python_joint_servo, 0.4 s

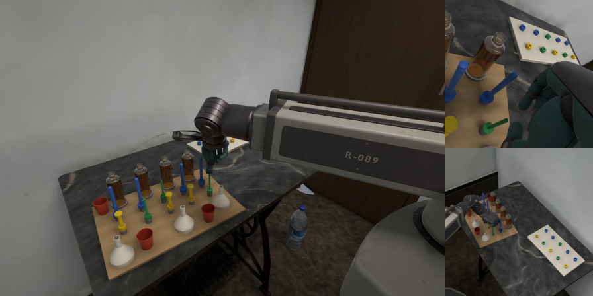R joints -37 90 11 -31 -76 67, 536 266 116, -5 2 -100, 90 -44 -5, 4, tips 18 31 104, 18 64 105, 6 36 87, -9 31 78, -18 32 70. Torso joints 561. Base. Camera 14 493 499, 78 -40 -48, -45 -89 1
arm.servo_j([-0.651, 1.574, 0.011, -0.545, -1.327, 1.173])
arm.gripper.move(0.004)
arm.move_thumb(0.018, 0.031, 0.104)
arm.move_index(0.018, 0.064, 0.105)
arm.move_middle(0.006, 0.036, 0.087)
arm.move_ring(-0.009, 0.031, 0.078)
arm.move_little(-0.018, 0.032, 0.070)
torso.move(0.561)
base.move(0.000, 0.000, 0.000)

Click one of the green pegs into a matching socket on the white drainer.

arm.servo_j([-0.653, 1.540, 0.010, -0.554, -1.297, 1.194])
arm.move_middle(0.006, 0.036, 0.086)
arm.move_little(-0.017, 0.033, 0.070)
